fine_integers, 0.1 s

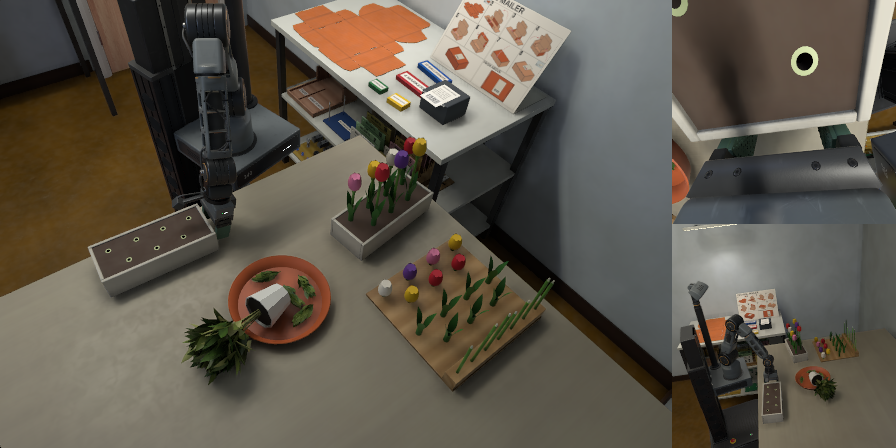R 295 -269 27, -6 -19 -98, -96 29 0, 72. Base. Camera 1052 -730 1058, -38 51 -77, 76 65 5
29488,-26929,2740,17775,-23864,1807,7200,0,0,0

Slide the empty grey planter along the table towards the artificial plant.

29356,-27584,2882,17739,-23842,1850,7200,0,0,0
